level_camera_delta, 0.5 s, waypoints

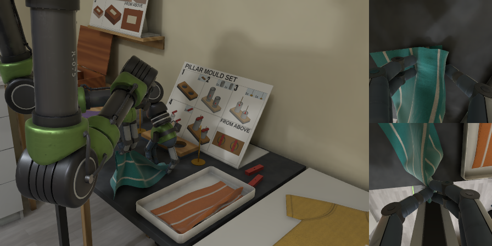R -149 452 883, 0 100 1, 69 0 -73, 0, tips 0 -4 142, 12 7 144, -12 8 144. L -49 571 1002, -5 100 5, 77 7 -64, 44, tips 0 31 145, 12 -31 146, -12 -30 146. Base. Camera 1394, 2 39 92, 100 -5 0

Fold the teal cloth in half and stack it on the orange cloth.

R500500500t500507497i500493497m500494497 L495499504500500500468t500481495i500516497m500516497 B500500500
